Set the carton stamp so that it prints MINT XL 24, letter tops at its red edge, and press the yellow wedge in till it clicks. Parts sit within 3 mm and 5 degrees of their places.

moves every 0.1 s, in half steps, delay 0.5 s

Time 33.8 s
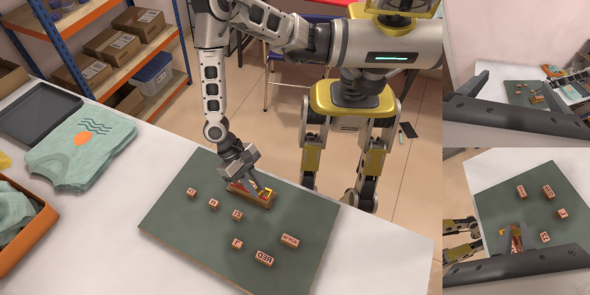C551 R511681355548578461438500422019e490575410 L611599341420524445442487580110e688649359

hold
hold
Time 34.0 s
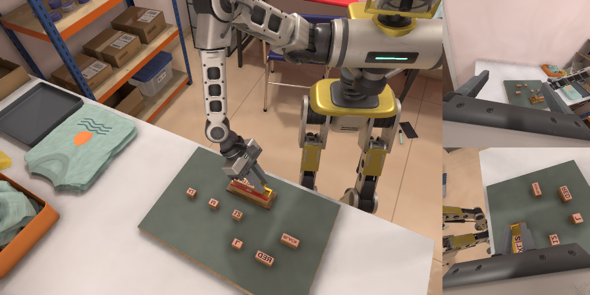C551 R513682359553578468448500415019e490575409 L611599341420524445442487580110e688649359

hold
hold
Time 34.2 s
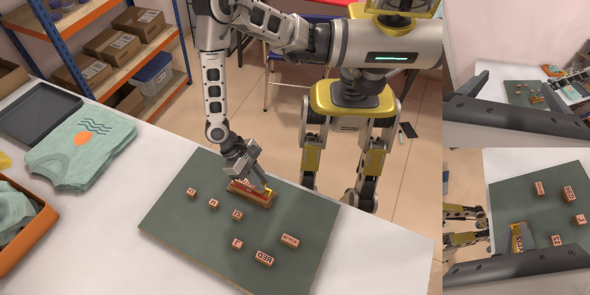C551 R514683360554578469450500413019e490575408 L611599341420524445442487580110e688649359

R503502498
R508502494
R512504493
R514508492
R508512494
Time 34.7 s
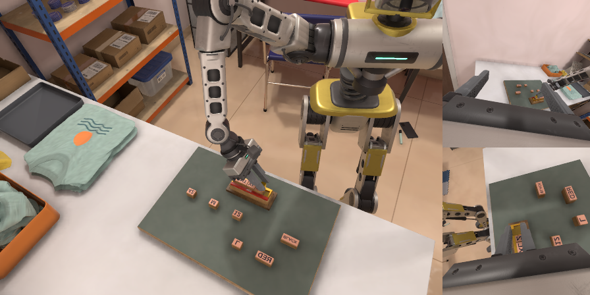C551 R514683359554578469450500413019e490575408 L611599341420524445442487580110e688649359

R503516498
R500518500
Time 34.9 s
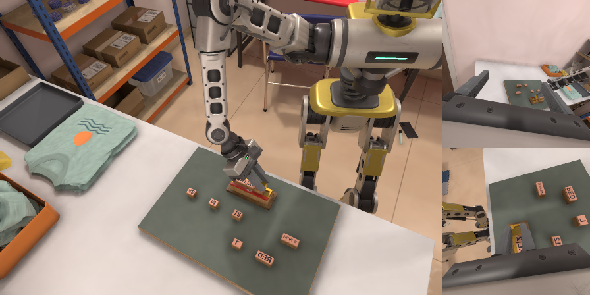C551 R514683359554578469450500413019e490575408 L611599341420524445442487580110e688649359

R499520498
R500518500
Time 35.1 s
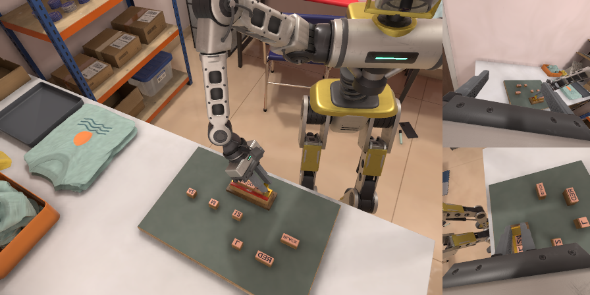C551 R516684358554579469450500413019e490576407 L611599341420524445442487580110e688649359

R500516500
R500518500
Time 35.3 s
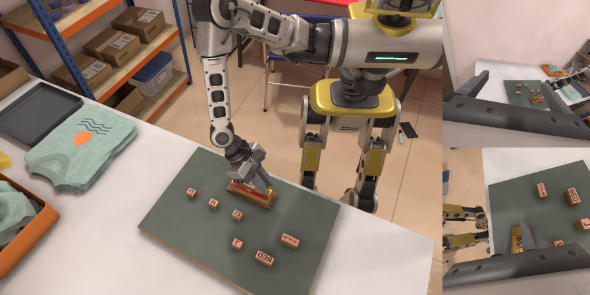C551 R517685358554579469450500413019e489577406 L611599341420524445442487580110e688649359

R499518498501500502500
R498522501
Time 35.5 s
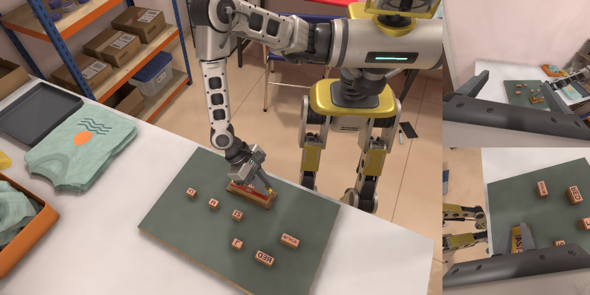C551 R517688358554578469450500413019e488579406 L611599341420524445442487580110e688649359

R497524500
hold
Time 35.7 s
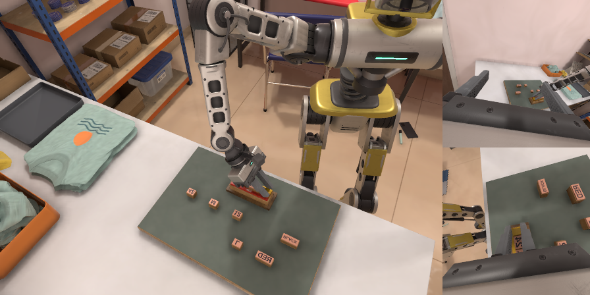C551 R517689358554578469450500413019e487580405 L611599341420524445442487580110e688649359

hold
hold
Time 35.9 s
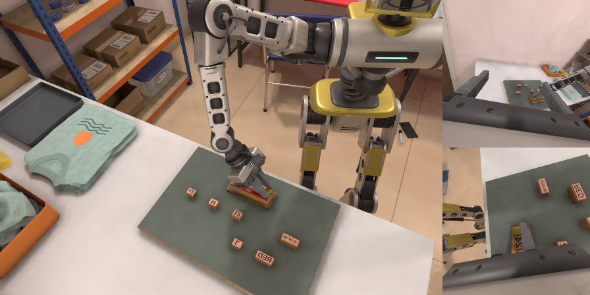C551 R517690358554578469450500413019e486582405 L611599341420524445442487580110e688649359

R498512501
R498504501502502503512
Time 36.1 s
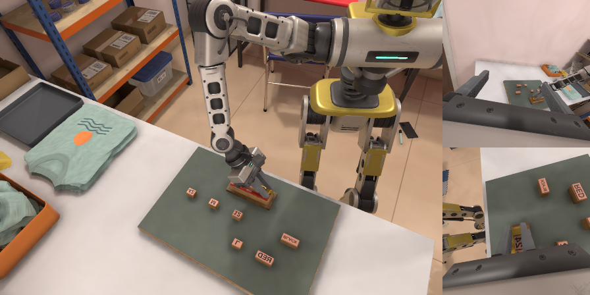C551 R517690358554578469450500413019e486582405 L611599341420524445442487580110e688649359

R498502501
R500500500
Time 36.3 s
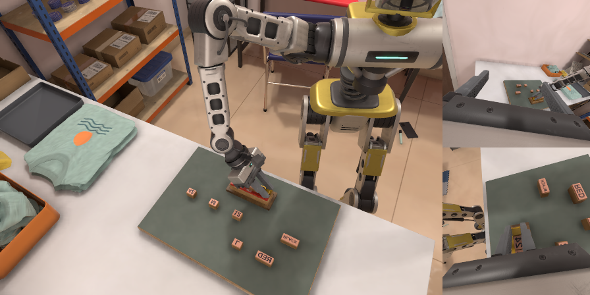C551 R517690358555578469450500413019e486582405 L611599341420523445442487580110e688649359

hold
R500498500
R497492500
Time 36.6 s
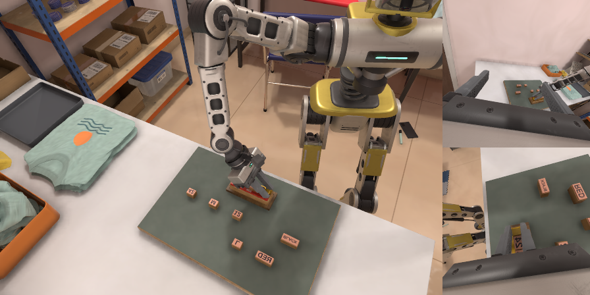C551 R517690358554578469450500413019e486582405 L611599341420524445442487580110e688649359

R494482502
R491464504
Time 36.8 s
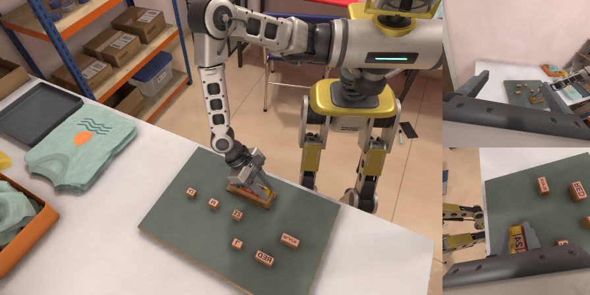C551 R517691358554578469450500414031e486582405 L611599341420524445442487580110e688649359

R484450509500500500508
R474438515e527450532
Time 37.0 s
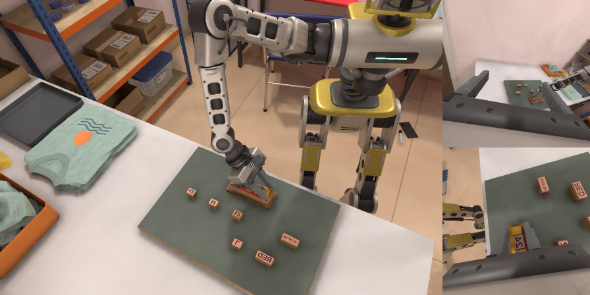C551 R517691358553579469450500414031e487582405 L611599341420524445442487580110e688649359

R463430520500498500508
R455432524e526458538
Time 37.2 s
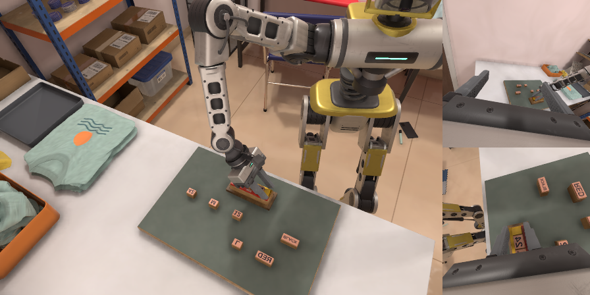C551 R516690358553579469450500414031e487581405 L611599341420524445442487580110e688649359

R456442521500500500503e514470545
R468460517e506482535
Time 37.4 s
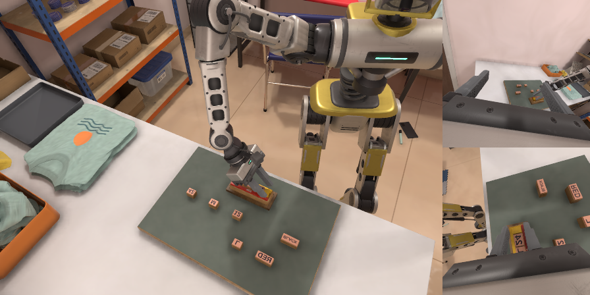C551 R515686358553579469450500414031e489578406 L611599341420524445442487580110e688649359

R478476511e504490519
R489488506
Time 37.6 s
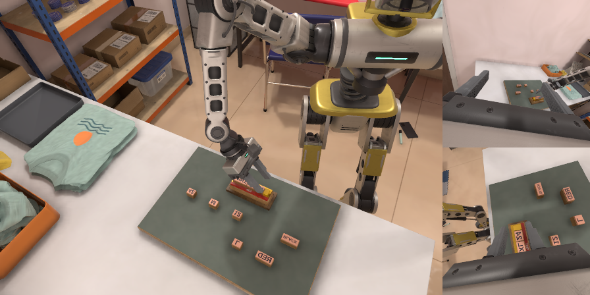C551 R513680360553579469449500414039e492572409 L611599341420524445442487580110e688649359

hold
hold
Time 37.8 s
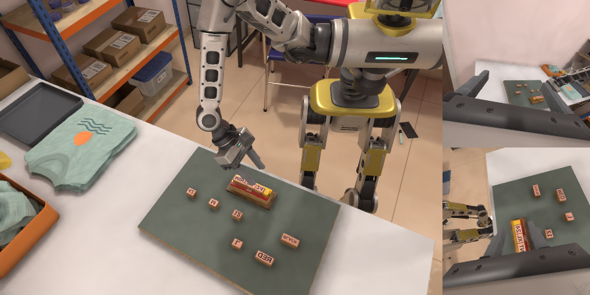C551 R508672362553579469450500413047e495567414 L611599341420524445442487580110e688649359

hold
hold
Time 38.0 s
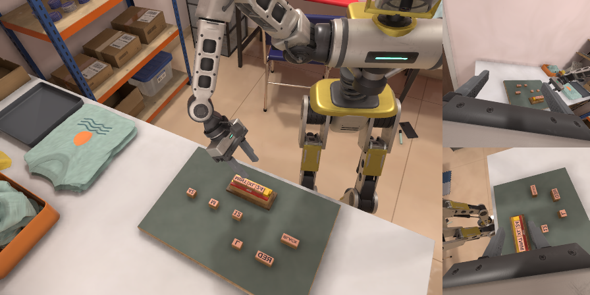C551 R504667364553579469450500414050e496565418 L611599341420524445442487580110e688649359

hold
hold
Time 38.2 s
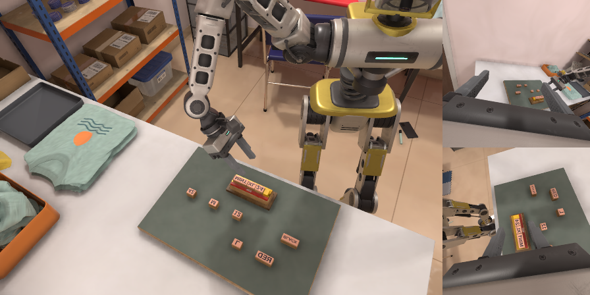C551 R502665365553579469450500413050e496564419 L611599341420524445442487580110e688649359

hold
hold
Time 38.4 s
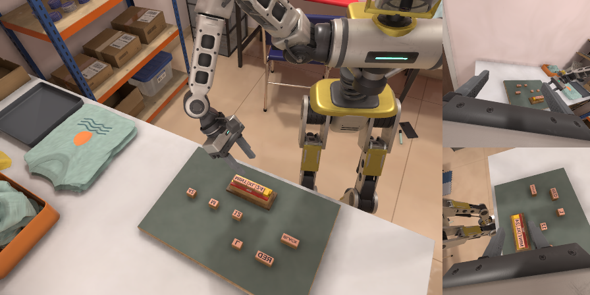C551 R502665365553579469450500413050e496564419 L611599341420524445442487580110e688649359

hold
hold
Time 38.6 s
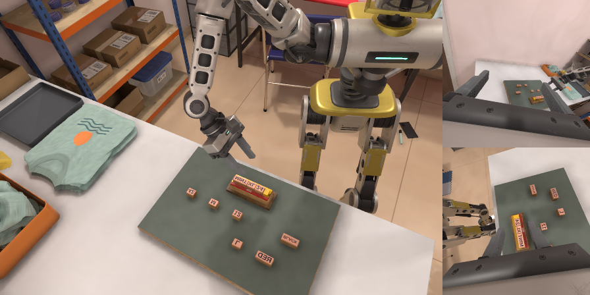C551 R502665365553579469450500413050e496564419 L611599341420524445442487580110e688649359

hold
hold
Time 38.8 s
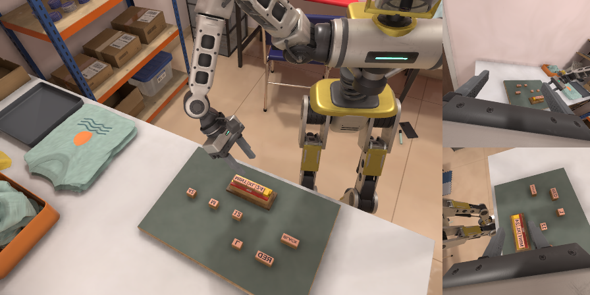C551 R502665365553579469450500413050e496564419 L611599341420524445442487580110e688649359

hold
hold
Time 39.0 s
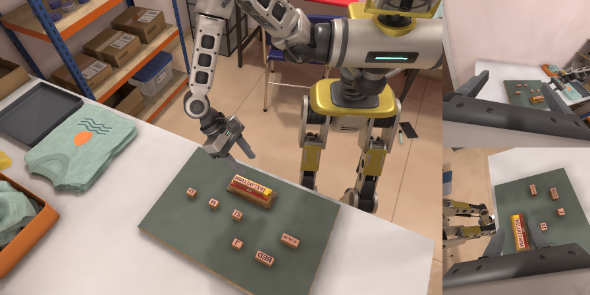C551 R502665365553579469450500413050e496564419 L611599341420524445442487580110e688649359

done
